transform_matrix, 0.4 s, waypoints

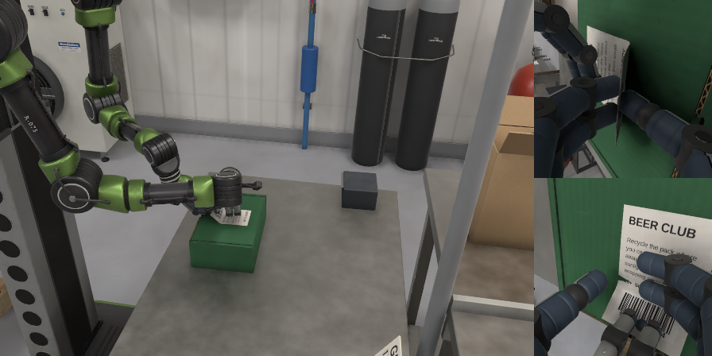R 485 75 129, -5 50 -87, 22 -84 -50, 22, tips 0 -20 145, 12 19 146, -12 19 146. L 429 60 112, 82 5 -58, -58 -4 -82, 0, tips 0 5 145, 12 -9 146, -12 -8 146. Base. Camera 775 -1082 943, -14 84 -52, 98 17 1
right matrix: 0.975 0.217 -0.050 0.485 0.213 -0.841 0.498 0.075 0.067 -0.496 -0.866 0.129; gripper: 0.022; thumb: 0.000 -0.020 0.145; index: 0.012 0.019 0.146; middle: -0.012 0.019 0.146
left matrix: 0.065 -0.576 0.815 0.429 -0.998 -0.036 0.054 0.060 -0.001 -0.817 -0.577 0.112; gripper: 0.000; thumb: 0.000 0.005 0.145; index: 0.012 -0.009 0.146; middle: -0.012 -0.008 0.146
base: 0.000 0.000 0.000

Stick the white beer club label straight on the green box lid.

right matrix: 0.975 0.218 -0.047 0.482 0.212 -0.839 0.501 0.077 0.069 -0.499 -0.864 0.105; index: 0.012 0.018 0.146; middle: -0.012 0.018 0.146
left matrix: 0.064 -0.704 0.707 0.432 -0.998 -0.045 0.045 0.059 0.000 -0.709 -0.705 0.106; thumb: 0.000 -0.001 0.143; index: 0.012 -0.002 0.144; middle: -0.012 0.000 0.143
